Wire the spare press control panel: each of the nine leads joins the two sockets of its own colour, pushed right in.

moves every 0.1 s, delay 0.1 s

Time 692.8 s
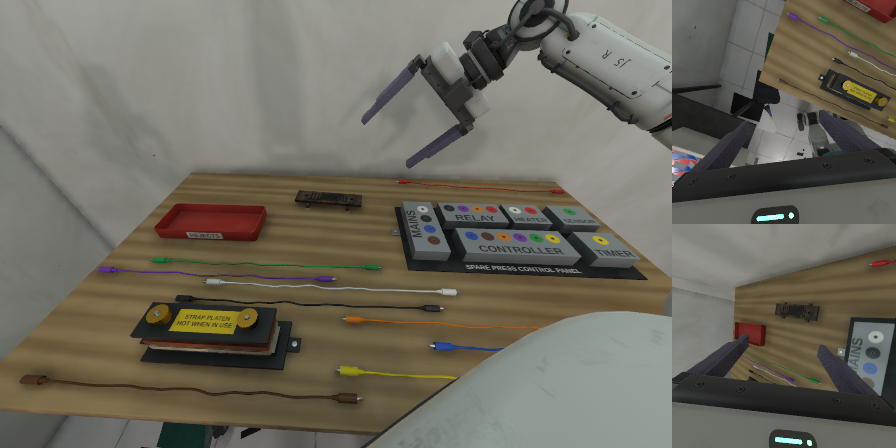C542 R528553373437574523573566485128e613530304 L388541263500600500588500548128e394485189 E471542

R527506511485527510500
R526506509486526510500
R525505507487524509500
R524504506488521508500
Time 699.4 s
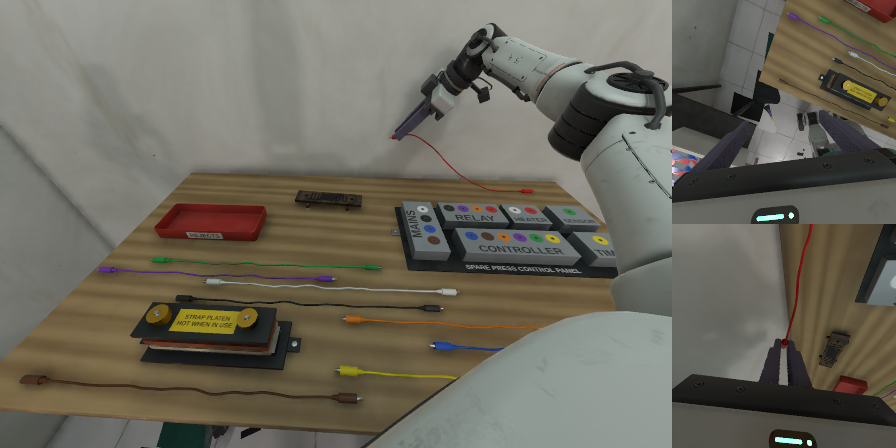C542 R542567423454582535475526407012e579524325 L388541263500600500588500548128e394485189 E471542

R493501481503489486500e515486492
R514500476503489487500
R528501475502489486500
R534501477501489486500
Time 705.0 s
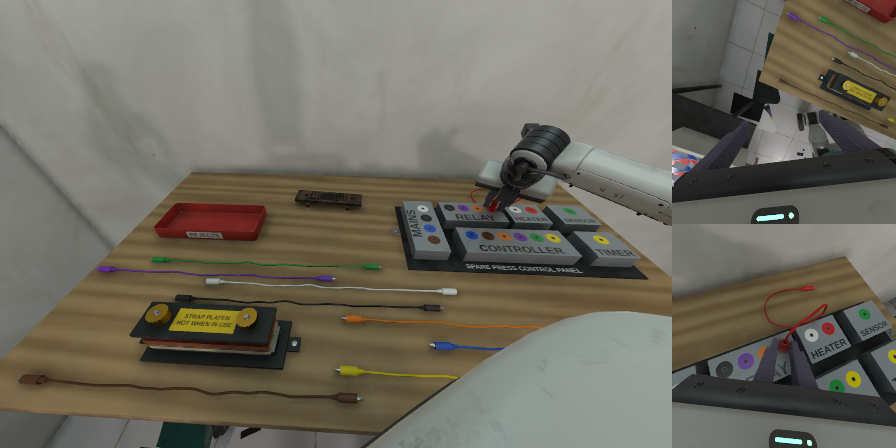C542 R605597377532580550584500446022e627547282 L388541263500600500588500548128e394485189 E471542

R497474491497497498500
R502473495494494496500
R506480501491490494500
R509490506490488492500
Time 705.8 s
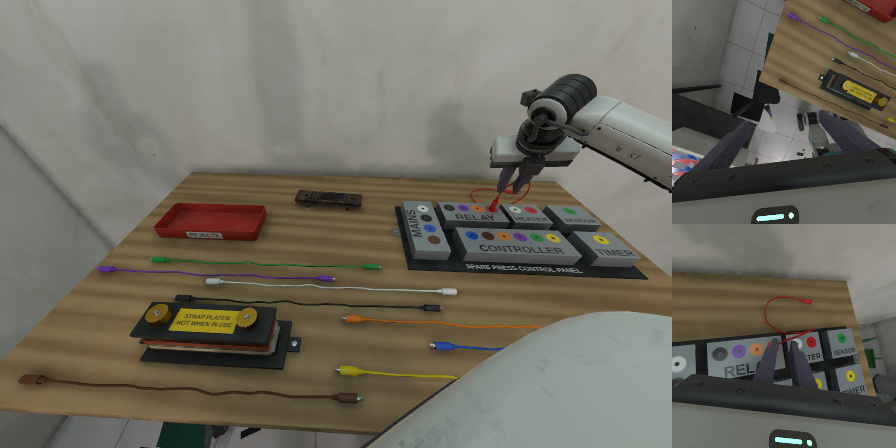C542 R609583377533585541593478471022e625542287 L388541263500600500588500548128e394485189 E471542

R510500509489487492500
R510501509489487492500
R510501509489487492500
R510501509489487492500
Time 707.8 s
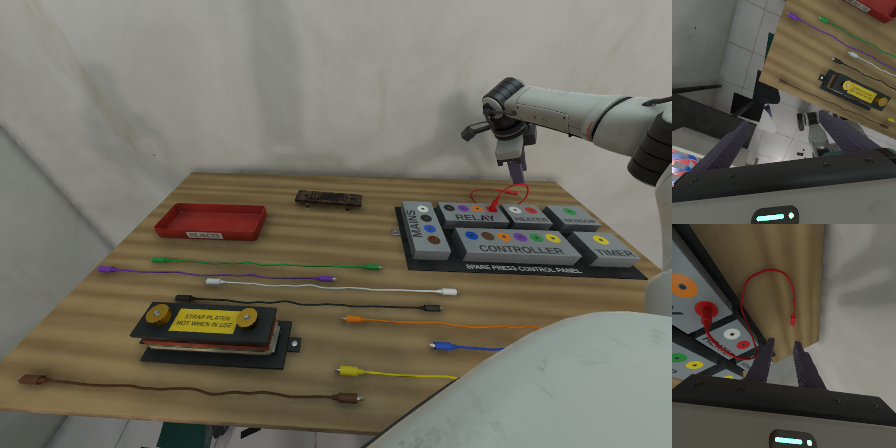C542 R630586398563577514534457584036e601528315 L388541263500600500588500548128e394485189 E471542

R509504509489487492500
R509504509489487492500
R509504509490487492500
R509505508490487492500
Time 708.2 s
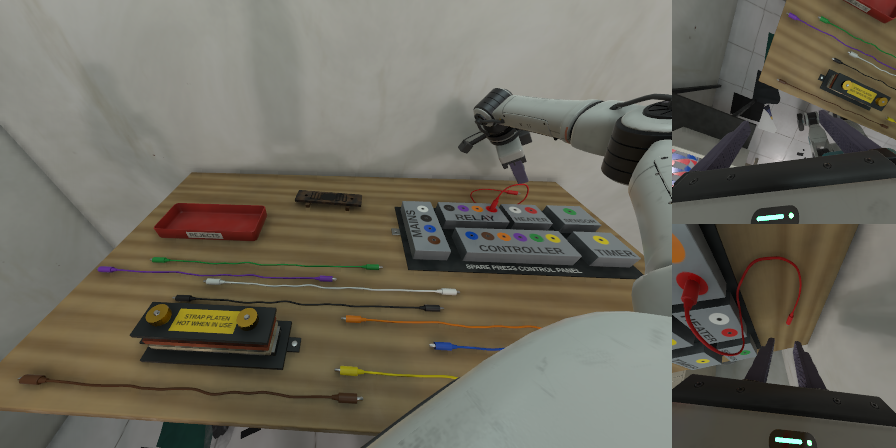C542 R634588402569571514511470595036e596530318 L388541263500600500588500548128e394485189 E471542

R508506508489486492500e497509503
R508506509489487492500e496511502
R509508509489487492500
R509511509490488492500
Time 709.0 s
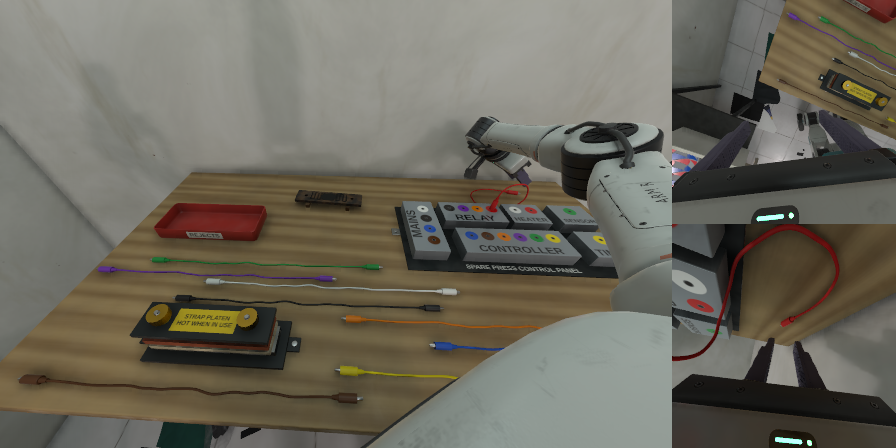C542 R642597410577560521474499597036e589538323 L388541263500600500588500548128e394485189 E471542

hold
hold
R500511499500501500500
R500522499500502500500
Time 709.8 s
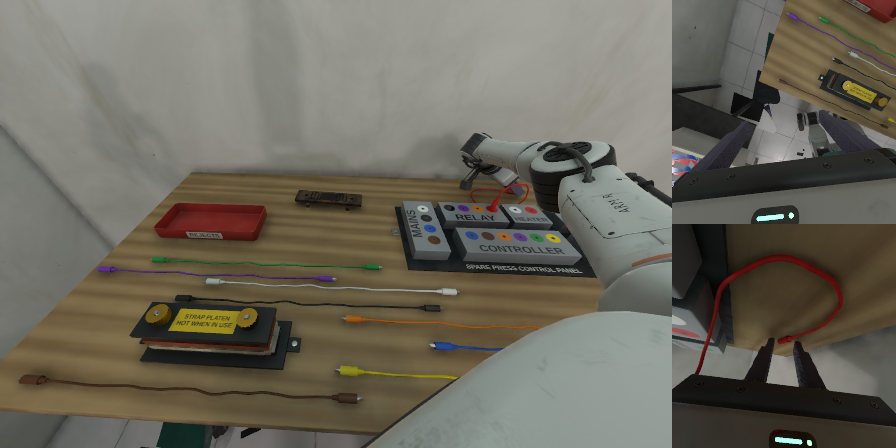C542 R642607410577560520475500597036e584545324 L388541263500600500588500548128e394485189 E471542

hold
R500502500500500500464
hold
hold
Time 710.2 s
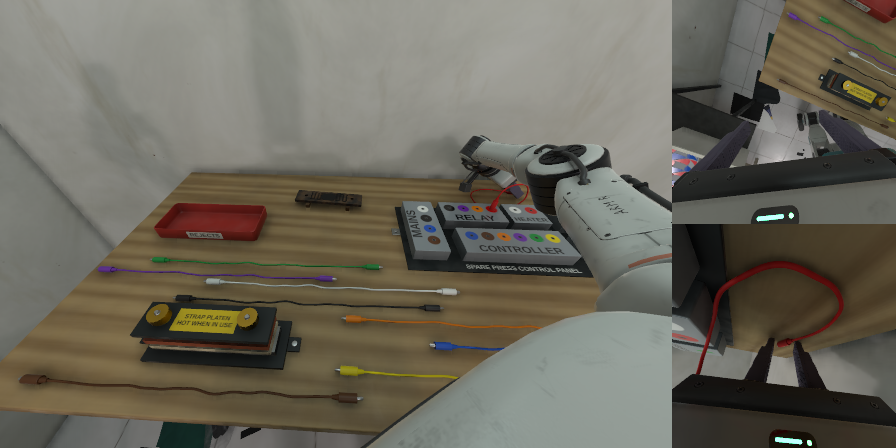C542 R643607410578560520475500597036e584546325 L388541263500600500588500548128e394485189 E471542

hold
hold
hold
hold
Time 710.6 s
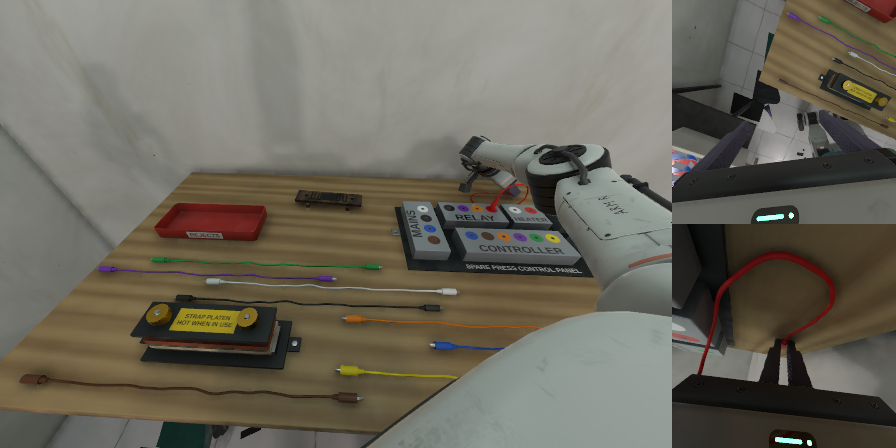C542 R643607410578560520475500597012e584546325 L388541263500600500588500548128e394485189 E471542

hold
R499492499500501502500
R498484496501502505500
R499481493504505508500
R499484492506508511500
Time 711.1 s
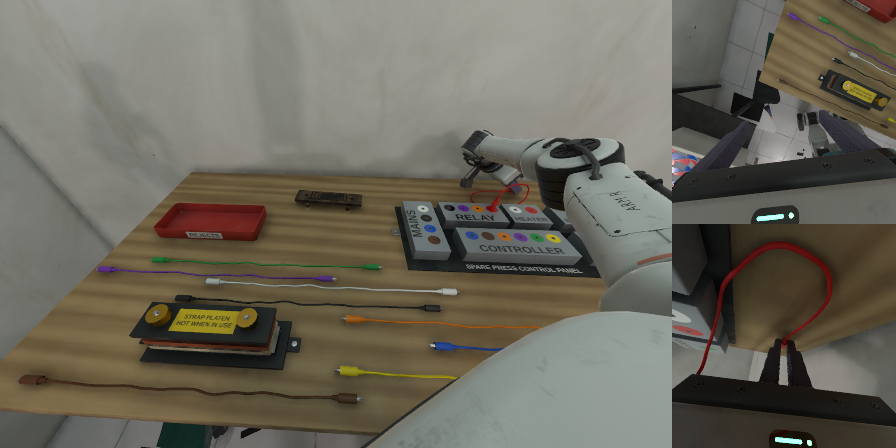C542 R642604409576562519476499597012e587542323 L388541263500600500588500548128e394485189 E471542

R499487493505510513500
R498488493505510514500
R497489493506510514500
R498489492506510514500
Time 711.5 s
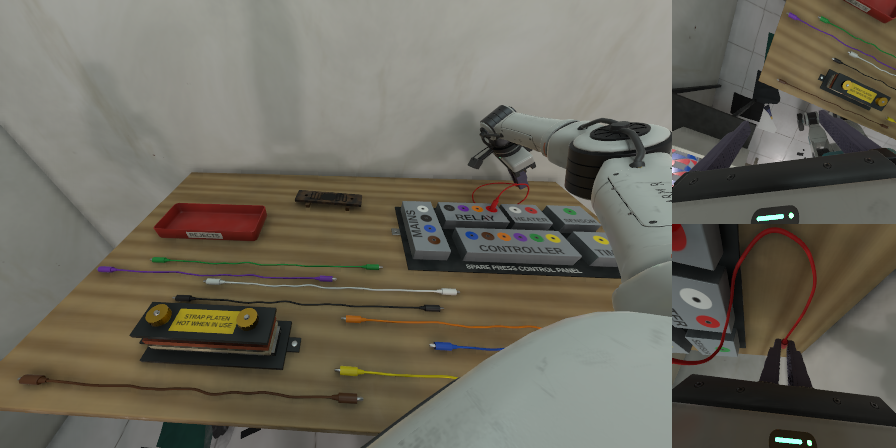C542 R641598406565574515491487599012e592536321 L388541263500600500588500548128e394485189 E471542

R499490492506510514500
R498491492506510514500
R498491491506510513500
R498491490506510513500
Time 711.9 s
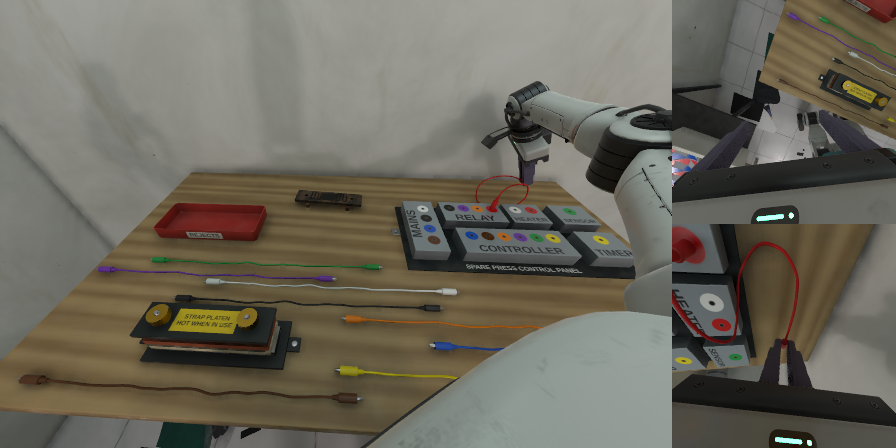C542 R640593402550586514511478597012e596533318 L388541263500600500588500548128e394485189 E471542

R497492490506509514500
R497493489506509514500
R496493489506510514500
R497493489506510514500
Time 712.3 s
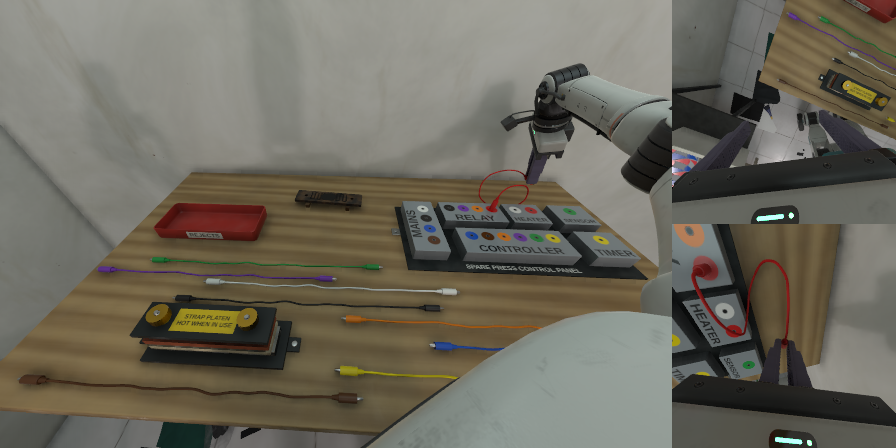C542 R639589398533593516530473592012e604531313 L388541263500600500588500548128e394485189 E471542

R497494489506510514500
R496494489506509514500
R496495488506509514500
R496495488506510514500
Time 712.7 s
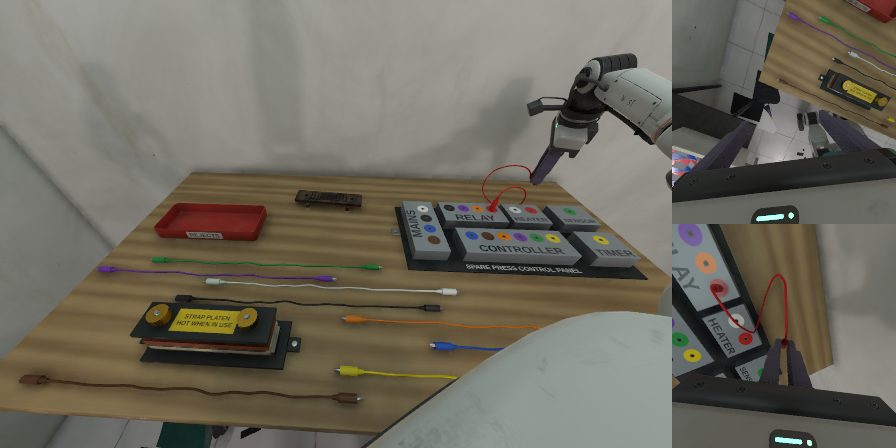C542 R638586393516596522549474583012e612532306 L388541263500600500588500548128e394485189 E471542

R496495488506510514500
R496495488506509514500
R496496488506509514500
R496497488506510514500
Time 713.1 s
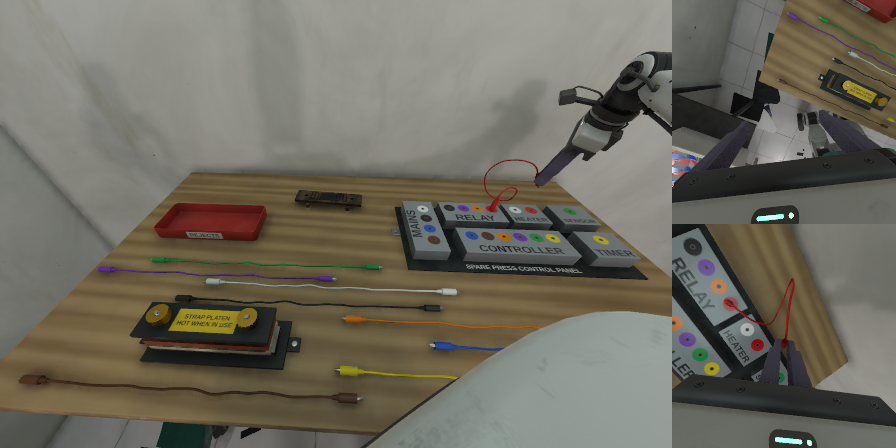C542 R636584388499595530566478572012e620536296 L388541263500600500588500548128e394485189 E471542

R496497487506510514500
R496497487506509514500
R495499488506509514500
R495503489506509514500e508520474
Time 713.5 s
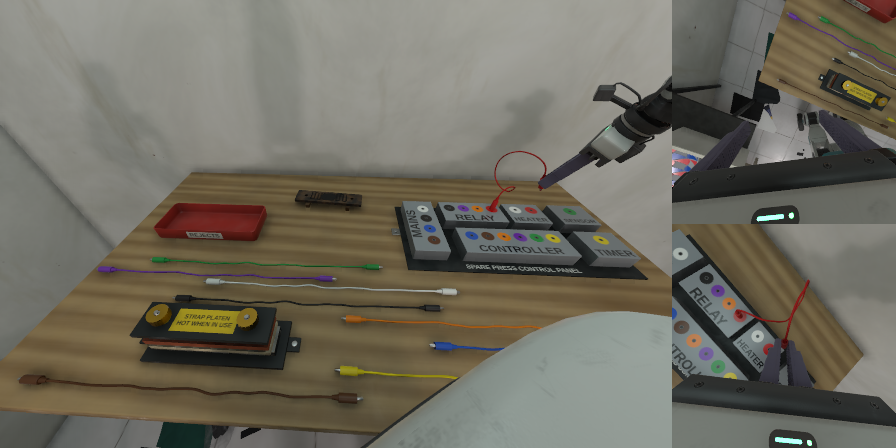C542 R634583382484590540579488560012e626541285 L388541263500600500588500548128e394485189 E471542

R496510490505509513500
R497516492505508512500
R499519495503505507500
R500519497501502503500
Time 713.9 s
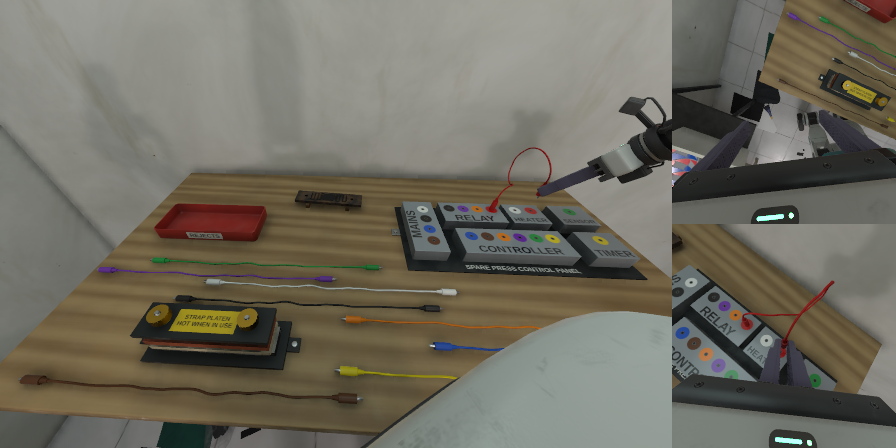C542 R632587378473582550588500547012e629550274 L388541263500600500588500548128e394485189 E471542

R499512499
hold
hold
hold
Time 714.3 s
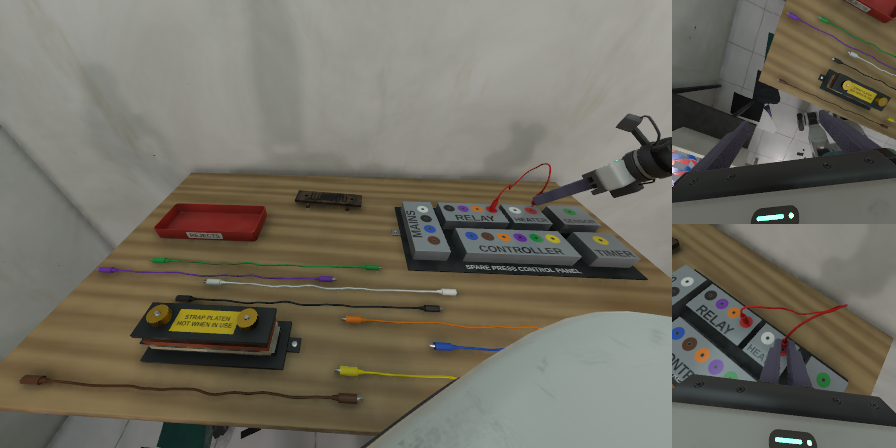C542 R632592377472581551589502546012e629552272 L388541263500600500588500548128e394485189 E471542

hold
hold
hold
R500501500
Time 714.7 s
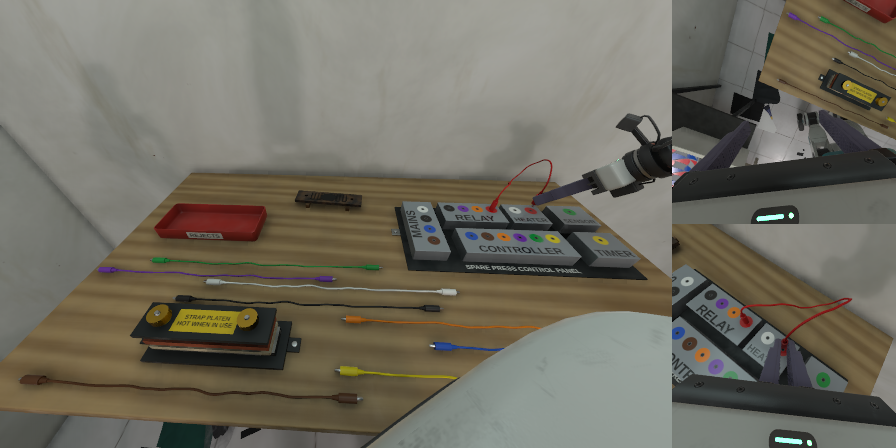C542 R632592377472581551589502546012e629552272 L388541263500600500588500548128e394485189 E471542

hold
hold
hold
R501503499502500500500
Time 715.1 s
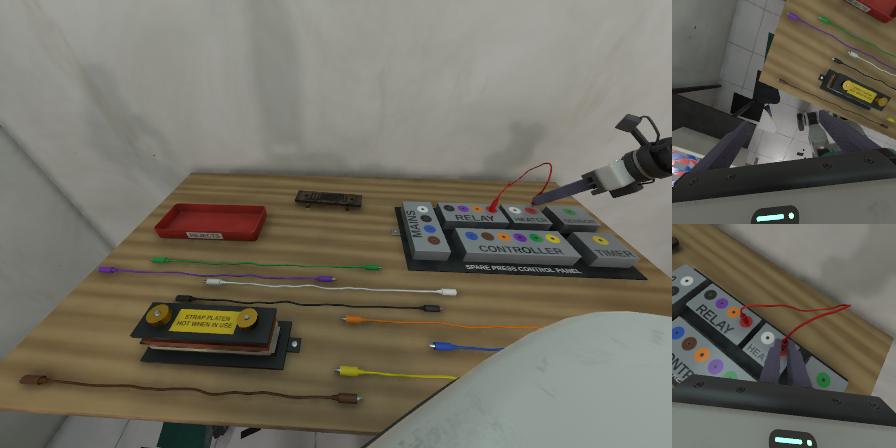C542 R632592377472581551589502546012e629552272 L388541263500600500588500548128e394485189 E471542

R502507498
R501508498
R500508499
R501508499
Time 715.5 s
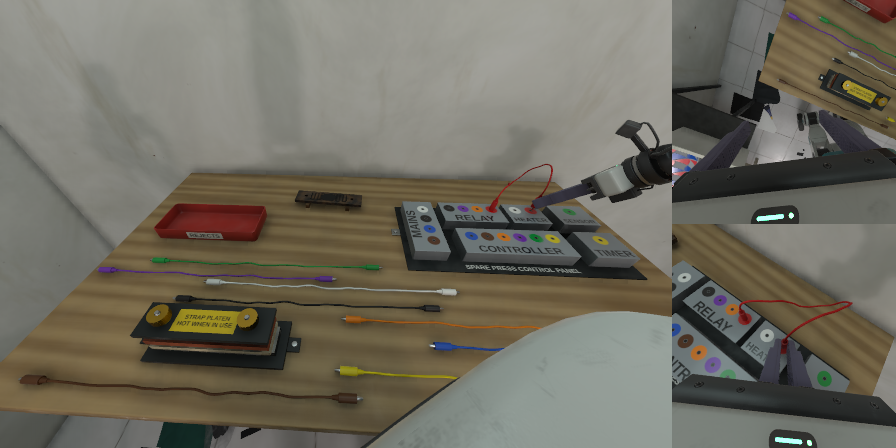C542 R633595376472580553589501546012e630553270 L388541263500600500588500548128e394485189 E471542

R502508499499500499500
R502511499498500499500
R503513498
R503515498
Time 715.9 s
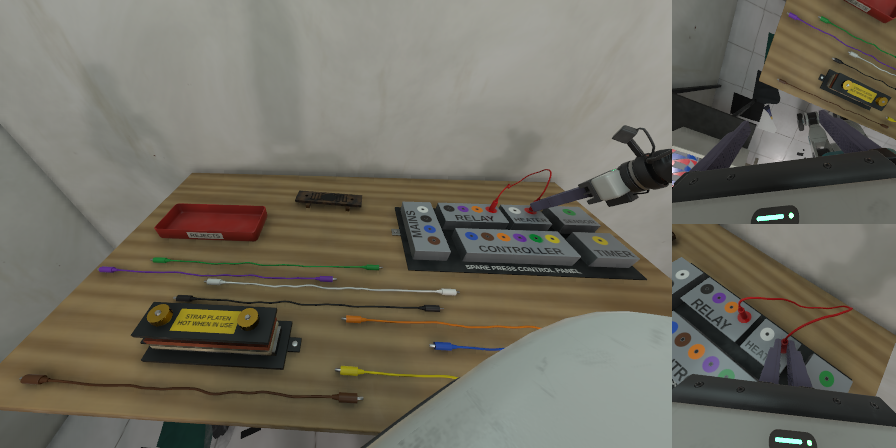C542 R633597376472580553589501546012e630553270 L388541263500600500588500548128e394485189 E471542

R504515498497501499500
R504517497495501499500
R505520496
R505521496e499504502
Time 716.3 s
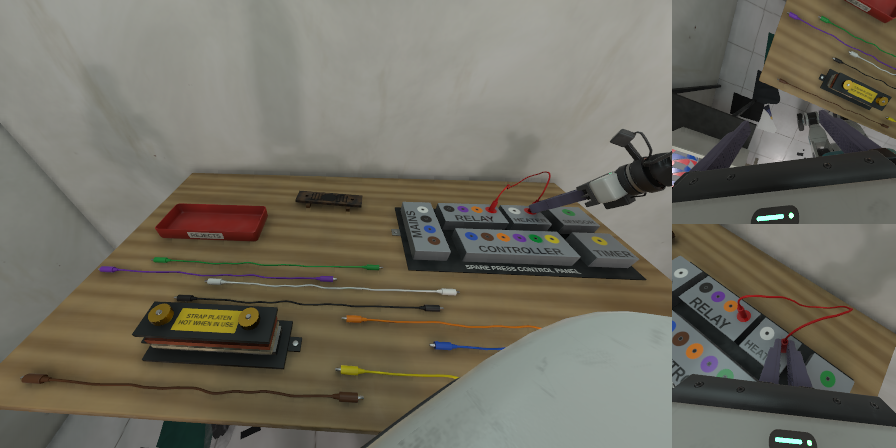C542 R633598377472580553589501546012e630553270 L388542263500600500588500548128e394485190 E471542

hold
hold
hold
R503510498497500499500
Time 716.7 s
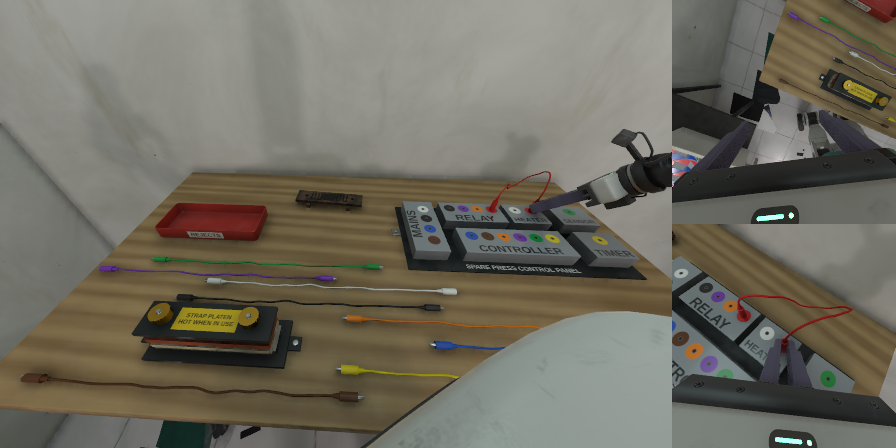C542 R633597377471579554589501546012e630554270 L388541263500600500588500548128e394485190 E471542

R501502500499500500510
R500500501
R500500501500500500500
R500500500500500500500
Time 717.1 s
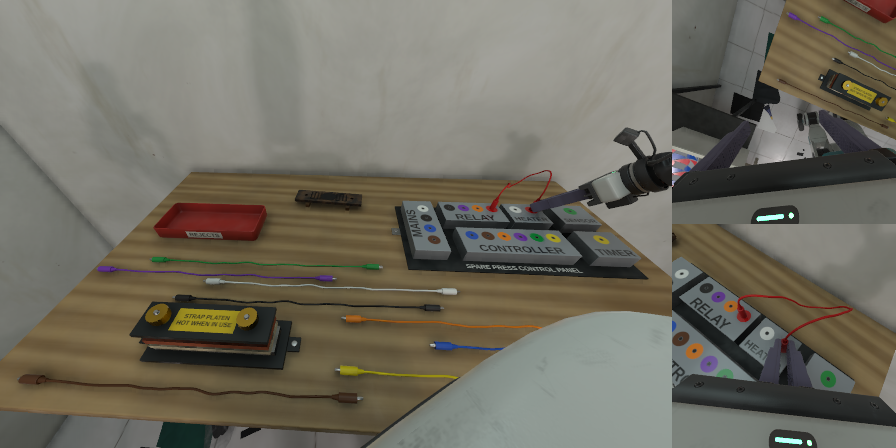C542 R633597376471579554589501546018e630554269 L388541263500600500588500548128e394485189 E471542

R500498499
R503490494
R507480487500500500504
R510468481
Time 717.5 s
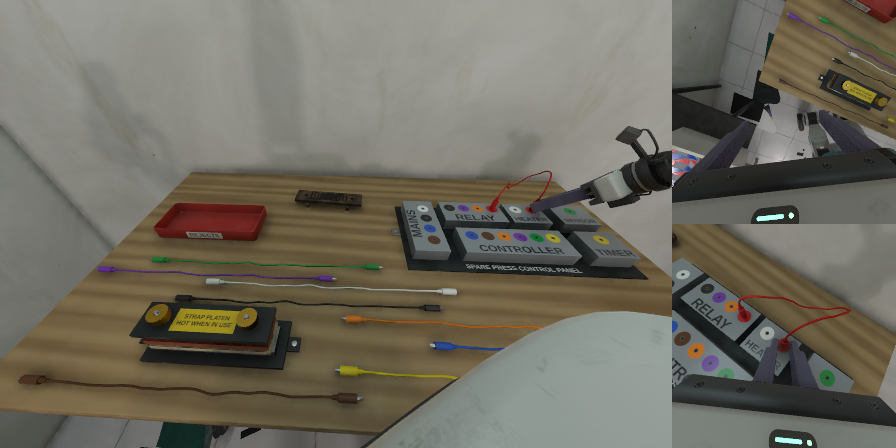C542 R633595375471579554589501546022e630554268 L388541263500600500588500548128e394485189 E471542

R510459479500499500500e501499495
R504454485500498500500
R495453492501498501500
R475462498501498501500
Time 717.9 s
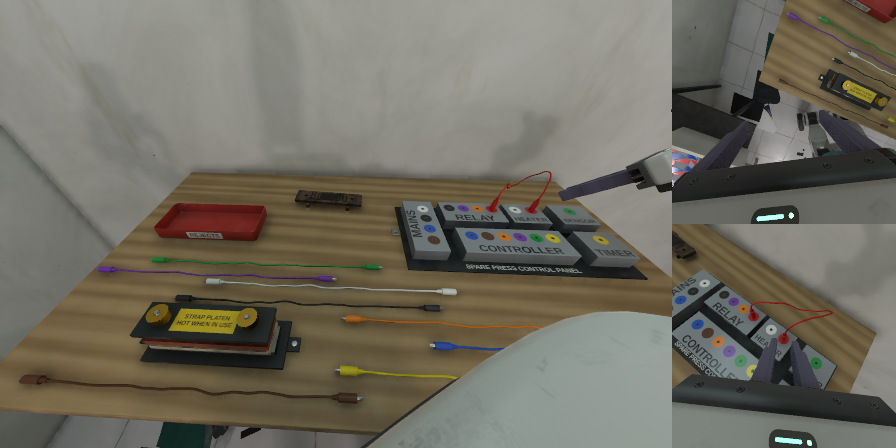C542 R637579367470579554588501547026e630553266 L388541263500600500588500548128e394485189 E471542

R458474502501497501500
R449483504502497501500e499504502
R446488504502497501500
R446491504502497502500
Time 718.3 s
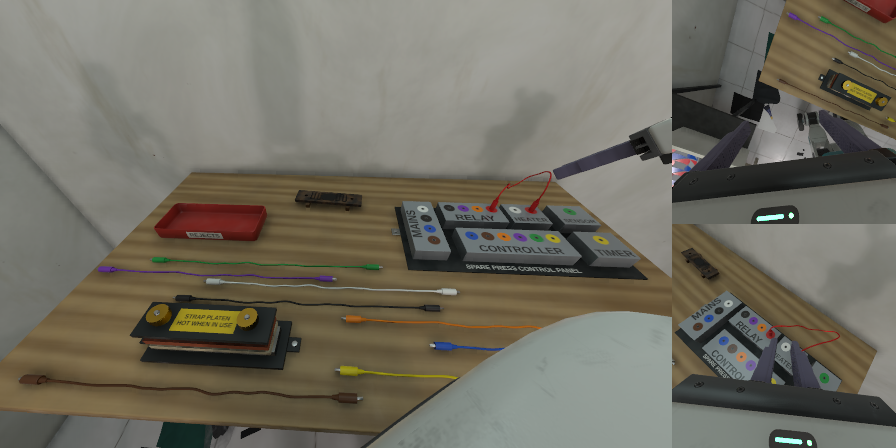C542 R621566367468577554586501550026e631551267 L388541263500600500588500548128e394485189 E471542

R446493503501497502500
R446493503502497502500e499498507
R446492504502497502500e498498511
R446492504502497502500e498494513
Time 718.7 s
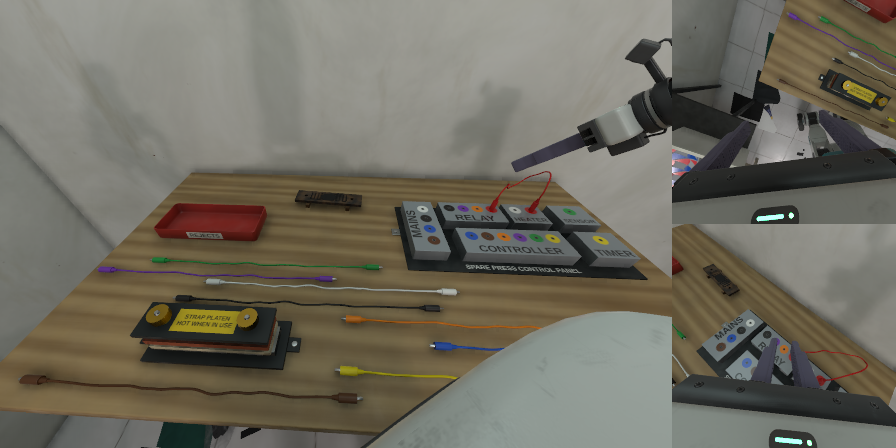C542 R597562369464575555584501554026e630551268 L388541263500600500588500548128e394485189 E471542

R446492504502497501500e498491514
R446493503502497501500e496491518
R446492504502497501500
R446494504502497502500
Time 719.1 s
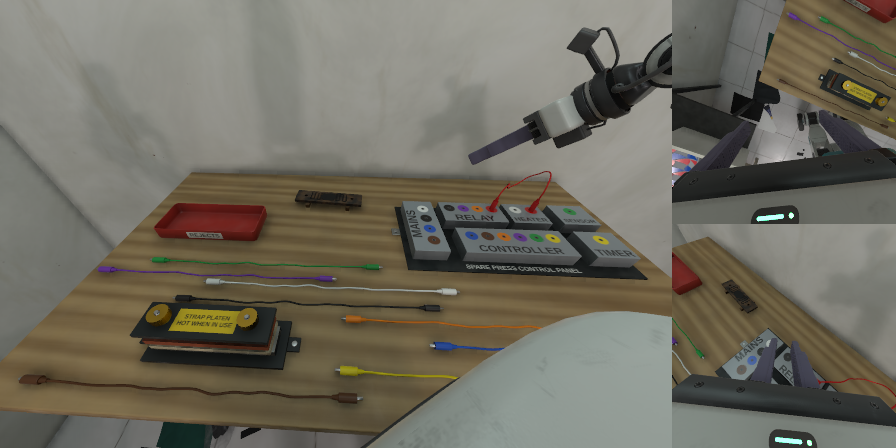C542 R573559370461573556582500557026e629547275 L388541263500600500588500548128e394485189 E471542

R446499503
R449506503501498501500
R453513503501498501500
R466519503501498501500
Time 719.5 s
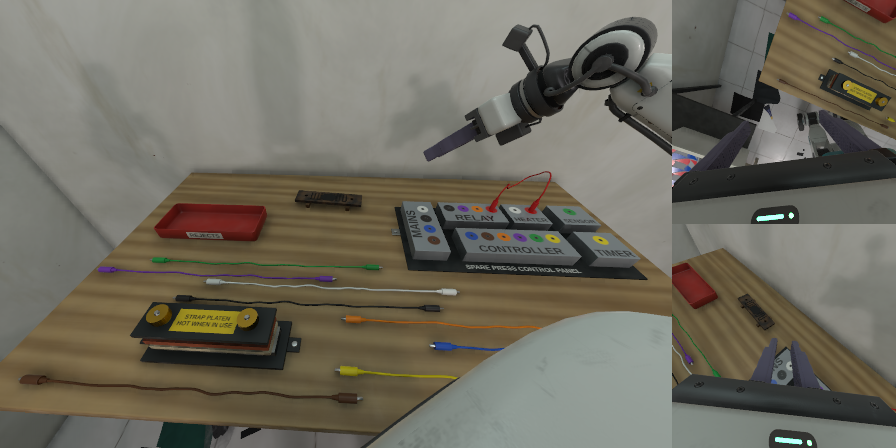C542 R549558372458572556580500560026e626541286 L388541263500600500588500548128e394485189 E471542

R479520502
R491513500
hold
hold
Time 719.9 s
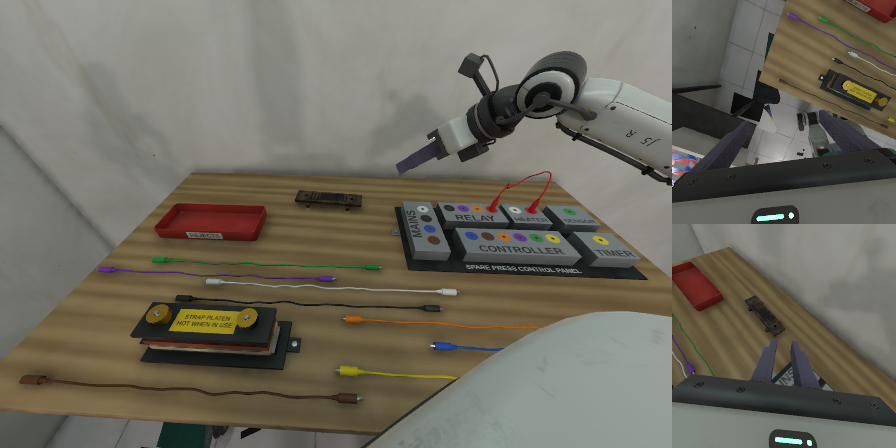C542 R538566372457571556579500561026e624539290 L388541263500600500588500548128e394485189 E471542

hold
hold
hold
B500500496
B500500483
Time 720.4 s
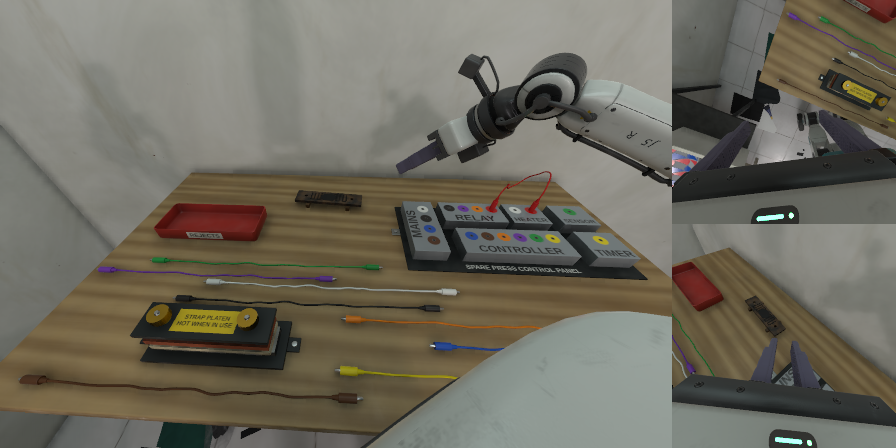C542 R539566372457571556579501561026e624539289 L388541263500600500588500548128e394485189 E471542

B500500466
L501500501 B500500450
R502501500 B500500440
L501500501 B500500437
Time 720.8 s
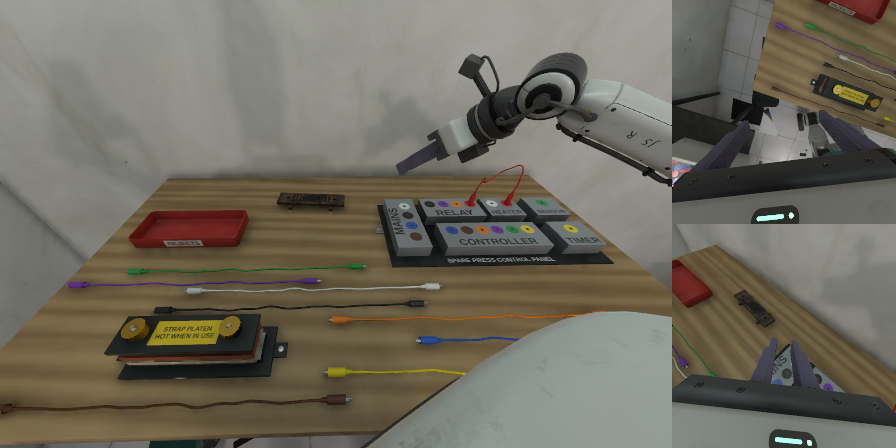C542 R539566372457571556579500561026e624539289 L388541263500600500588500548128e394485189 E471542

B500500440
B500500448
B500500460
B500500477
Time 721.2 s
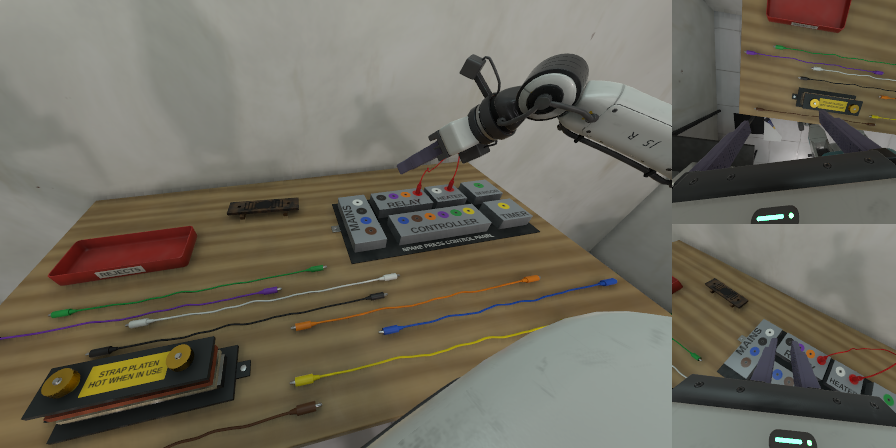C542 R539566372457571556579501561026e624539289 L388541263500600500588500548128e394485189 E471542

R499499500 L499500499 B497500495
R498499500 B486500509
B470499519
B457499525
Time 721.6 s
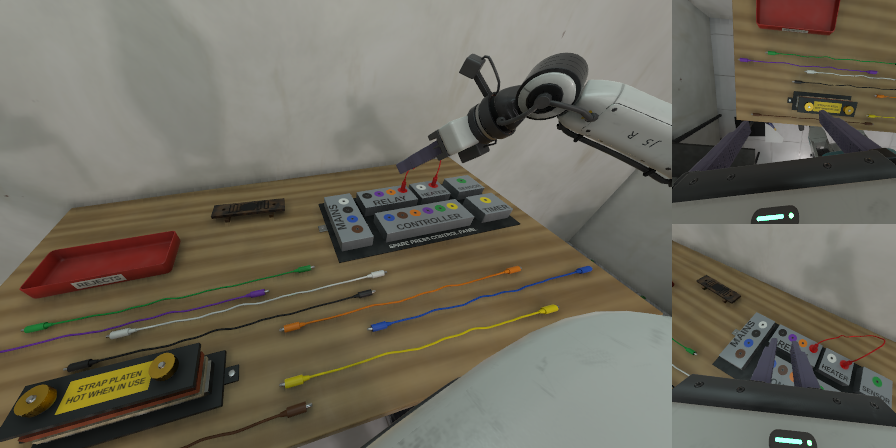C542 R539566372457571555579501561026e624539288 L388541263500600499588500548128e394484188 E471542

R501498498 L501498496 B449499529
R499500500 B446499531
B450499529
B460499523
